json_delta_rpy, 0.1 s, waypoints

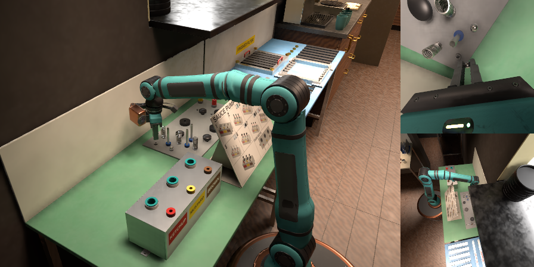R 728 -59 872, 0 0 -100, -69 72 0, 14. Base. Camera -27 892 1666, 41 -73 -54, -86 -51 3

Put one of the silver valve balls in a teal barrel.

{"arm": {"position": {"x": -37.7, "y": 49.6, "z": 33.6}, "rotation": {"roll": 0.0, "pitch": 0.1, "yaw": -5.3}, "grip": 0.00}, "base": {"forward": 0.0, "left": 0.1, "turn_left": 0.0}}
